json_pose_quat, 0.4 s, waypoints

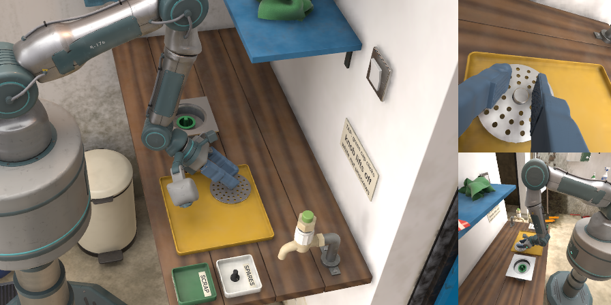R 530 -123 861, 67 -44 -60, -48 -87 10, 30. Camera -36 -1185 2176, 33 63 -71, 91 -42 5
{"arm": {"position": [0.530, -0.123, 0.861], "rotation": [0.155, 0.872, -0.198, 0.420], "gripper": 0.030}}

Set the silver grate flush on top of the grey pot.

{"arm": {"position": [0.530, -0.123, 0.848], "gripper": 0.031}}
